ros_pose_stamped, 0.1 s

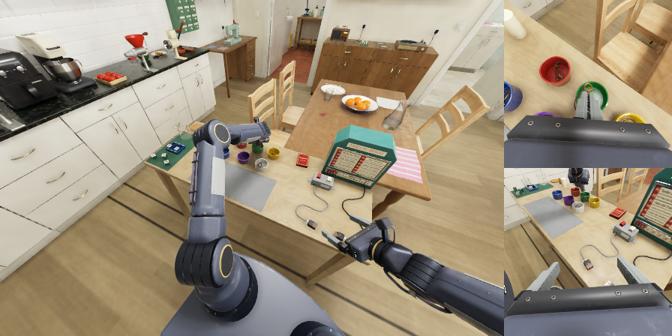R 394 -64 969, 43 68 -59, 86 -50 6, 110. L 693 466 876, 45 41 -79, 67 -74 0, 3. Camera 38 46 1516, 55 38 -74, 57 -82 0
right_pose: {position: {x: 0.3935, y: -0.0644, z: 0.9695}, orientation: {x: -0.766, y: -0.458, z: -0.402, w: 0.202}}
right_gripper: {position: 0.1100}
left_pose: {position: {x: 0.6932, y: 0.4664, z: 0.8756}, orientation: {x: -0.883, y: -0.342, z: -0.299, w: 0.118}}
left_gripper: {position: 0.0028}

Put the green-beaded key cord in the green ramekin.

right_pose: {position: {x: 0.3935, y: -0.0644, z: 0.9694}, orientation: {x: -0.766, y: -0.458, z: -0.403, w: 0.202}}
left_pose: {position: {x: 0.6989, y: 0.4634, z: 0.8666}, orientation: {x: -0.883, y: -0.342, z: -0.299, w: 0.118}}
left_gripper: {position: 0.0004}
